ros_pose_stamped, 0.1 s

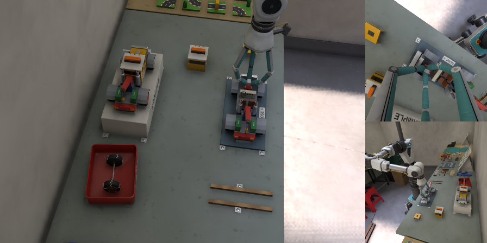R 515 -356 66, 1 3 -100, -28 96 3, 7, tips 0 -9 197, 9 3 197, -9 3 197. Camera 372 553 1016, 22 -58 -79, -92 -39 3
pose: {position: {x: 0.5150, y: -0.3556, z: 0.0663}, orientation: {x: -0.143, y: 0.990, z: 0.014, w: 0.007}}
gripper: {position: 0.0066}
thumb: {thumb_x: 0.0000, thumb_y: -0.0093, thumb_z: 0.1969}
index: {index_x: 0.0095, index_y: 0.0034, index_z: 0.1971}
middle: {middle_x: -0.0093, middle_y: 0.0027, middle_z: 0.1972}

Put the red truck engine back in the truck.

pose: {position: {x: 0.5149, y: -0.3552, z: 0.0696}, orientation: {x: -0.144, y: 0.990, z: 0.015, w: 0.004}}
gripper: {position: 0.0152}
thumb: {thumb_x: 0.0000, thumb_y: 0.0079, thumb_z: 0.1908}
index: {index_x: -0.0146, index_y: -0.0086, index_z: 0.1871}
middle: {middle_x: 0.0148, middle_y: -0.0079, middle_z: 0.1870}
